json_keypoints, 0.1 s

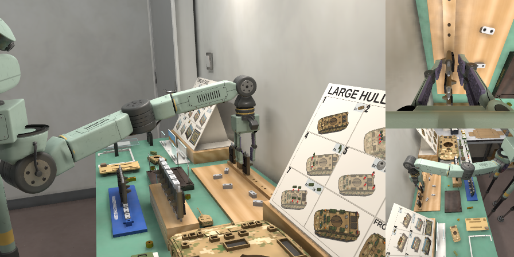R 896 139 889, 0 0 -100, -100 1 0, 36. Base. Camera 422 -1002 1275, 24 95 -22, 96 -26 -6
{"arm": {"points": [896.2, 138.9, 1009.0, 923.7, 139.0, 889.0, 868.1, 139.5, 889.1]}, "base": [0.0, 0.0, 0.000]}

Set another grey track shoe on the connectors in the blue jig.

{"arm": {"points": [896.2, 139.1, 1009.2, 905.9, 139.2, 889.2, 885.9, 139.4, 889.2]}, "base": [-0.1, 0.0, 0.000]}
